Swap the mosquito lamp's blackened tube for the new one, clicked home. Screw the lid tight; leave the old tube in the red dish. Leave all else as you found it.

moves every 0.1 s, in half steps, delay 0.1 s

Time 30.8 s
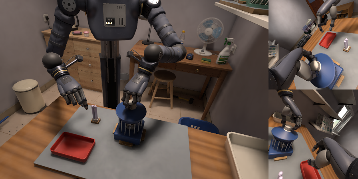C535 R454602363536591481555462426017t515524625i516569626m506544575r490540566l479539559e384596452 L502601368500600500553500585030t515479624i524435625m506433625r491459557l479460552e564573448

L503500499500394500500e440524485
L503500499501404498500r500498499l500499500
L502500501501422498500
L502498501501446498500
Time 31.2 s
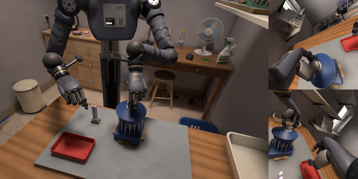C535 R454602363536591481555462426017t515524625i516569626m506544575r490540566l479539559e384597452 L503601368500600500479500598030t515479624i524435625m506433625r490458556l478459551e552579446

L502496501500472500500
L502494501500490500500
hold
hold
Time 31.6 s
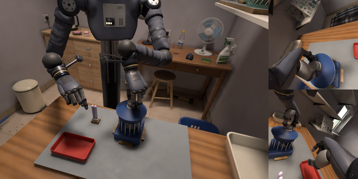C535 R454602363536591481555462426017t515524625i516569626m506544575r490540566l479539559e384597452 L503600368500600500453500588030t515479624i524435625m506433625r490457556l478458551e546580444

hold
hold
L500496500500502500500
L500478500500510500500e511486492
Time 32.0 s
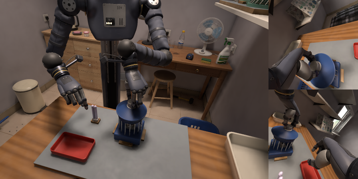C535 R454602363536591481555462426017t515524625i516569626m506544575r490540566l479539559e384597452 L503600368500600500453500589030t515479624i524435625m506433625r490457556l478458551e546579444

L505458498500518500500t502479495i498512496m500510496
L525458488500526500500t502480496i498512497m500510497
L548468476500532500500
L570484464500538500500m499509497
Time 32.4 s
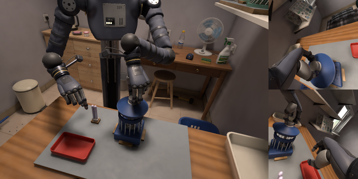C535 R454602363536591481555462426017t515524625i516569626m506544575r490540566l479539559e384596452 L505593367500600500465500594030t515479624i525435625m507433625r490457556l478458551e550576443

L590494454500540500500t502480495i498511497
L596502450500542500500
L593506451499544502500
L586526456499544502500
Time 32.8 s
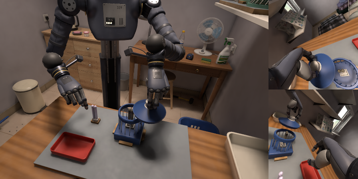C535 R454602363536591481555462426017t515524625i516569626m506544575r490540566l479539559e384596452 L523591358501600501495499600030t515479624i525435626m506434625r490457556l478458551e563570445

L577550460500544500500
L559572468500538500500
L541586479497528501500
L529596484498514499500
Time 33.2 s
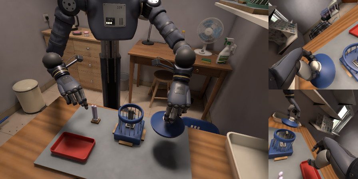C535 R454602363536591481555462426017t515524625i516569626m506544575r490540566l479539559e384596452 L540601349500600501526499596030t515479624i524435626m506434625r490457556l478458551e569567447

L524596486500504500500
L516590493
L508584498
L503570499
